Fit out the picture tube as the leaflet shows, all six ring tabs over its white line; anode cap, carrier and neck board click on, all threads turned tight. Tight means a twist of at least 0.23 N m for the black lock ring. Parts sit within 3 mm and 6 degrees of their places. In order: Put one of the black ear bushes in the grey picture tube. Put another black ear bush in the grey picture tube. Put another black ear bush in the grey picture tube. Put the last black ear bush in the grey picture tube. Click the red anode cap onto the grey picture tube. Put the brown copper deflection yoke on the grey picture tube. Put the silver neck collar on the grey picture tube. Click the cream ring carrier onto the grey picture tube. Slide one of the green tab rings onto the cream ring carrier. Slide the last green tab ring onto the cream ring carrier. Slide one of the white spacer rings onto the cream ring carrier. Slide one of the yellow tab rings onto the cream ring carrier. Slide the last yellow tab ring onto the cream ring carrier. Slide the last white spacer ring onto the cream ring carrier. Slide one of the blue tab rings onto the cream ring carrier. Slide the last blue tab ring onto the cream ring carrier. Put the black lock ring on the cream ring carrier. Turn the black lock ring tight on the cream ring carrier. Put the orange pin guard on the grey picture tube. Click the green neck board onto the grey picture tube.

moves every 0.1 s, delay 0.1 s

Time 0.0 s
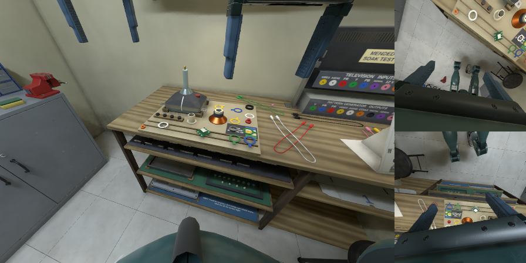C539 R526516305500600499400500494110e591479270 L449508344500600499600500505110e428479277 E497539

hold
E490500
E465500
E432500
E405500
E396500
E407500
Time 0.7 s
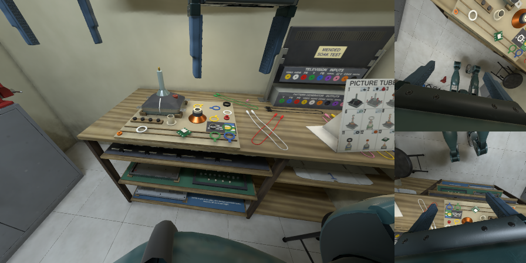C539 R509516309500600499404500473110e580479289 L425508330500600499596500526110e420479260 E485539

E437500
hold
hold
hold
hold
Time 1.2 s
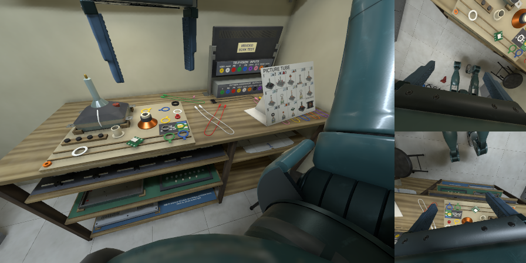C539 R483516308500600499418500443110e556479312 L396508301500600499583500556110e414479232 E466539

hold
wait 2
R500497500 L500497500
R500491500e500491500 L500491500e500491500
R500485500e500483500 L500485500e500483499
R500479500e500478500 L500479500e500478500
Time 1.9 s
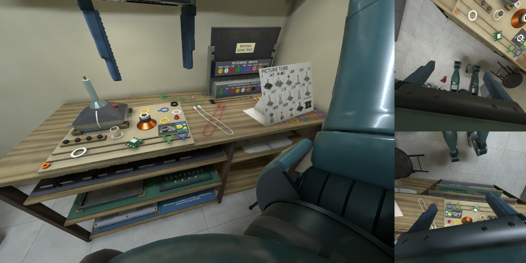C539 R482515308500600499418500443110e555480312 L396507300500600499583500557110e414481232 E466539

R500475500e499478500 L500474500e501479503
R500472500e499477499 L500472500e501479503
R500476500e499478500 L500476500e501479502
R500480500e500479500 L500480500e500479500
R500481500e500479500 L500481500e500479499
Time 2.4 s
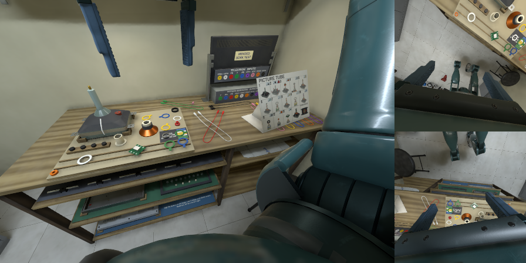C539 R482514308500600499418500443110e555480312 L396506300500600499582500557110e414481233 E466539

R500479500e500479500 L500479500e500479500
R500478500e500479500 L500478500e500479500
R500479500e500479500 L500479500e499479500
R500480500e500479500 L500480500e499479499
R500480500e500479500 L500480500e500479500
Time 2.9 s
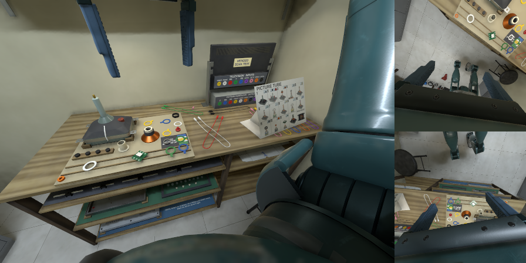C539 R482514308500600499418500443110e555480311 L396506300500600499582500557110e414481233 E466539

R500480500e500479500 L500480500e500479500
R500479500e500479500 L500479500e500479500
R500480500e500479501 L500480500e500479499
R500484500e501480501 L500484500e499478497
R500490500e502485502 L500490500e498483496
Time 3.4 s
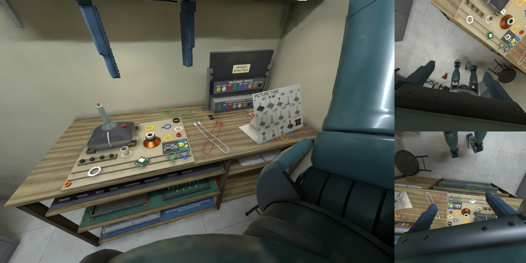C539 R482515308500600499418500443110e555480312 L396506300500600499582500557110e414481233 E466539

hold
hold
hold
hold
hold
R500500500
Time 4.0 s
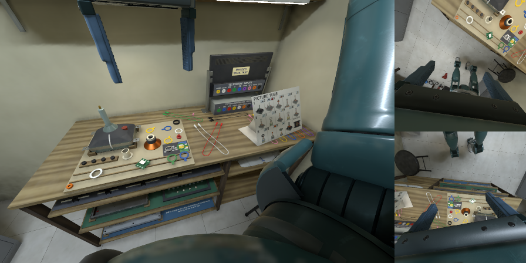C539 R482516308500600499418500443110e555479312 L396508300500600499582500557110e414479232 E466539

B502502500
B505505501
B508509501
B511512501
B513514501
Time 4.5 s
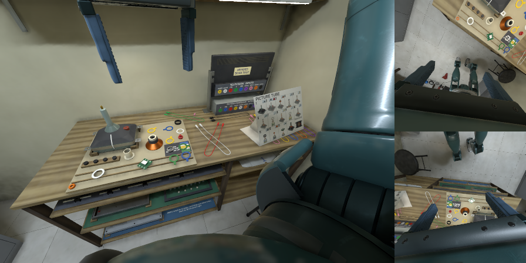C539 R482516308500600499418500443110e556479312 L396508300500600499582500557110e414479232 E465539

B516517502
B518520502
B521523503
B524525503
B526528503
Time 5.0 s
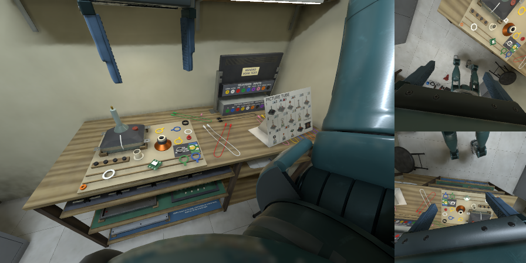C539 R482516308500600499418500443110e557479312 L396508300500600499582500557110e415479232 E465539

B528530503
B530532503
B531534504
B533536504
B534537504
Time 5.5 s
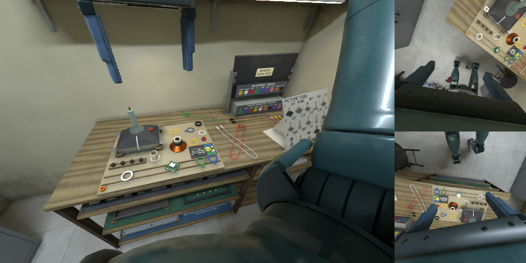C539 R482516308500600499418500443110e558479312 L396508300500600499582500557110e416479232 E466539

B536538504
B537539504
B537540504
B538541504
B538542505
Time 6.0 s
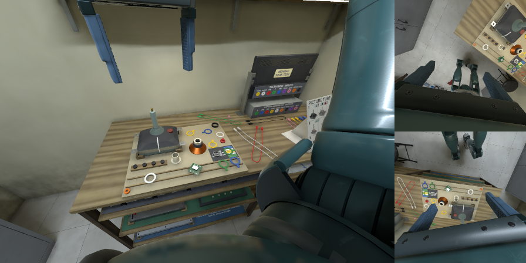C539 R482516308500600499418500443110e558479311 L396508300500600499582500557110e417479232 E466539

B538542505
B538542505
B538541504
B538540504
B537539504
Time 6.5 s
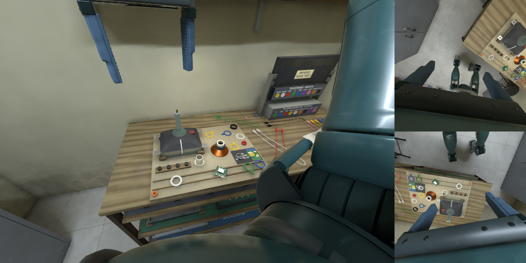C539 R482516308500600499418500443110e558479312 L396508300500600499582500557110e417479232 E466539

B536539504
B535538504
B534536504
B532534504
B530533504
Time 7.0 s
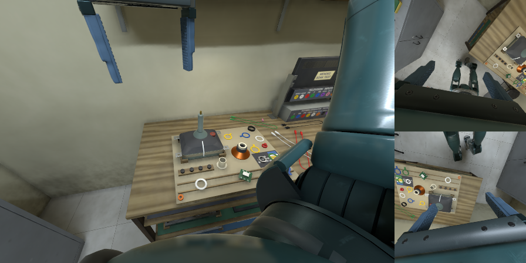C539 R482516308500600499418500443110e558479312 L396508300500600499582500557110e416479232 E466539

B528531503
B526528503
B524526503
B522523503
B519521502
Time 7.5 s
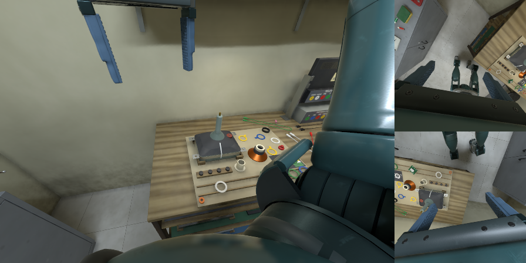C539 R482516308500600499418500443110e557479312 L396508300500600499582500557110e415479232 E466539

B517518502
B514515502
B511512501
B508509501
B506506501
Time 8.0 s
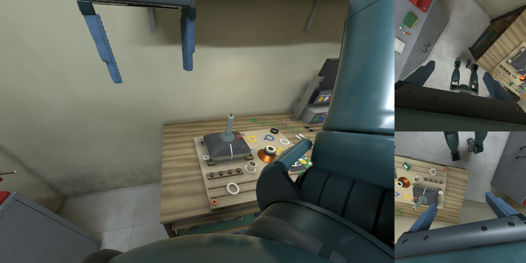C539 R482516308500600499418500443110e556479312 L396508300500600499582500557110e414479232 E466539

hold
hold
hold
hold
hold
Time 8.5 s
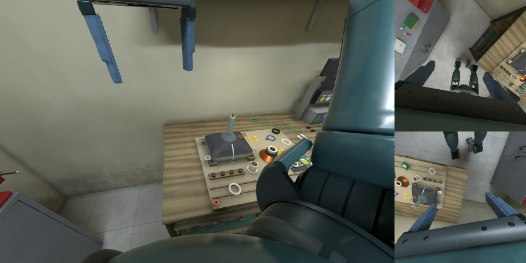C539 R482516308500600499418500443110e555479312 L396507300500600499582500557110e414479232 E466539

R503510503500504500460
R507521507500508500460
R512534511500512500460
R515543514500515500460
R516549515500518500460e521522517
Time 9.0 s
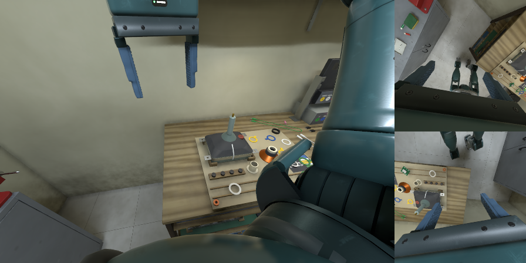C539 R485524311500600499413500451090e559482314 L396508300500600499582500557110e414479232 E466539

R517551515500519500460e520523516
R517552516500519500461e519526517
R517552516500519500500e518528517
R517552516500519501500
R517552515501519500500
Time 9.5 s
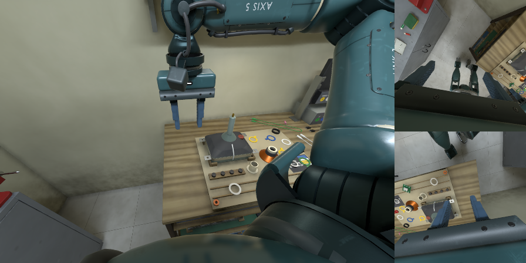C539 R495553319500600499401500486040e569495323 L396508300500600499582500557110e414479232 E466539

R517552515501519500500e515530512
R516552515500519500500e515537514
R517552516500520500500e516539512
R517552516500520500500e517539509
R517552515500519500500e515541507
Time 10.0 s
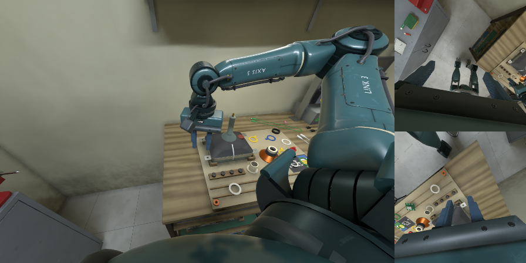C539 R504581327500600499402500522033e577512330 L396507300500600499582500557110e414479232 E466539

R517552515501519500500e513539504
R517552515501519500500e512536501
R516552515501519500500
R516552515500519500500e508527499
R516552515500519500500
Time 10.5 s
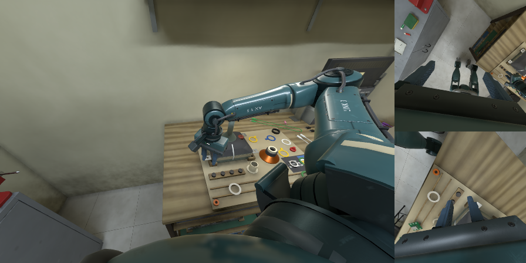C539 R511606334500600500414500550033e584531331 L396508300500600499582500557110e414479232 E466539

R515549513501518500500
R514545511501516500500e502518500
R509535508500512501500e501515501
R506523506500508501500e499510499
R502511503501504500500
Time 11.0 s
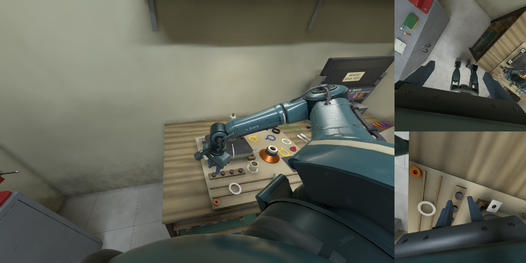C539 R519630340500600500434500575033e585540331 L396507300500600499582500557110e414479232 E466539

hold
hold
hold
R500502499
R500505497
R500507496
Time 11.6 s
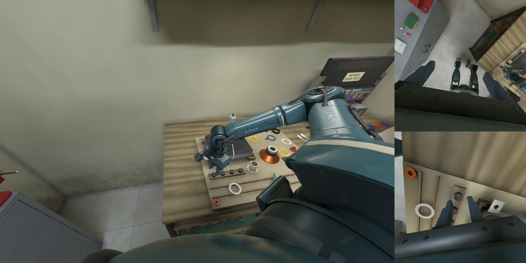C539 R519632340500600500435500576033e585541332 L396507300500600499582500557110e414479232 E466539

R500507497
R500509498
R500511499
R500510500
R500506500
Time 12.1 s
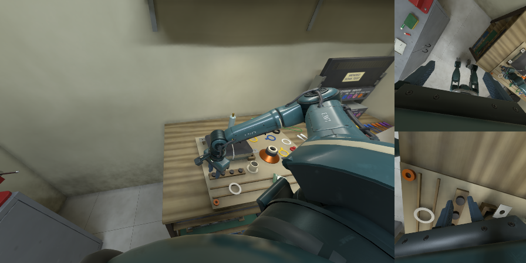C539 R519637339500600500435500576033e583543333 L396507300500600499582500557110e414479232 E466539

hold
hold
R500500500500500501482
hold
hold
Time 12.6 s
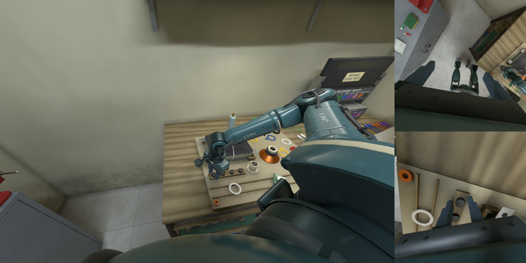C539 R519638339500600500435500576028e583543333 L396507300500600499582500557110e414479232 E466539

hold
hold
hold
R500491500
R499483501500501500500
R493478507499504500500
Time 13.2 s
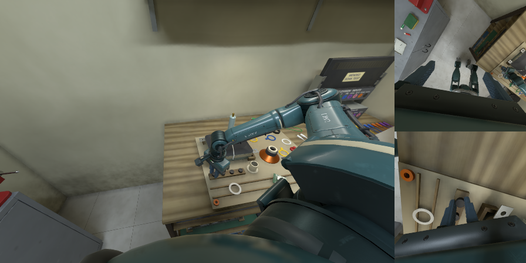C539 R519636339499600500435499576020e583543332 L396507300500600499582500557110e414479232 E466539

R487478515499507500500
R481479527500510500500
R477481537500511500500
R478484544500512500500
R480488547500512500500e471494513
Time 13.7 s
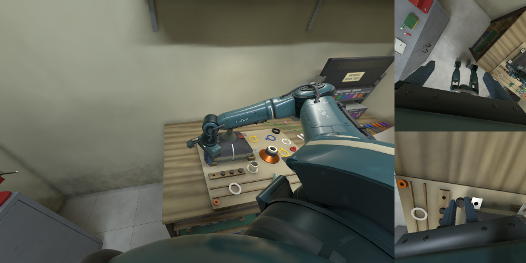C539 R511626352500600499448500585020e579540335 L396507300500600499582500557110e414479232 E466539

R485491549500512500500
R488493551501512500500
R494496552501512500500
R499498552501512500500
R503501549500512500500
